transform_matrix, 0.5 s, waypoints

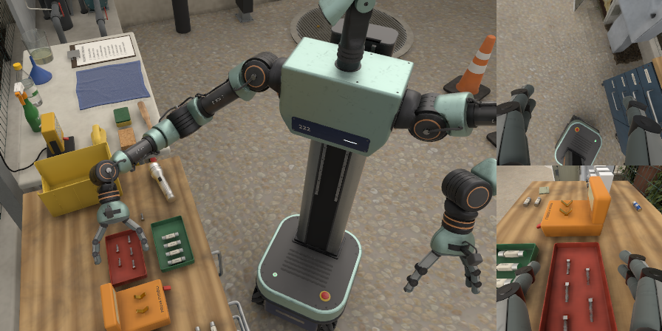R 605 -432 916, 58 54 -61, 71 -70 5, 118, tips 0 -68 146, 12 67 147, -12 67 147. L 433 369 1094, 41 15 -90, 49 -87 8, 126, tips 0 75 145, 12 -74 147, -12 -74 147. Camera 999 166 1948, -61 -30 -74, -43 90 -1
right matrix: 0.402 0.708 0.581 0.605 0.456 -0.705 0.543 -0.432 0.794 0.046 -0.607 0.916; gripper: 0.118; thumb: 0.000 -0.068 0.146; index: 0.012 0.067 0.147; middle: -0.012 0.067 0.147
left matrix: 0.771 0.485 0.412 0.433 0.468 -0.871 0.150 0.369 0.432 0.077 -0.899 1.094; gripper: 0.126; thumb: 0.000 0.075 0.145; index: 0.012 -0.074 0.147; middle: -0.012 -0.074 0.147

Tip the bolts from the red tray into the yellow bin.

right matrix: 0.407 0.703 0.584 0.604 0.454 -0.710 0.538 -0.432 0.793 0.046 -0.608 0.886; thumb: 0.000 -0.068 0.145
left matrix: 0.771 0.485 0.413 0.433 0.468 -0.871 0.150 0.369 0.432 0.078 -0.898 1.093
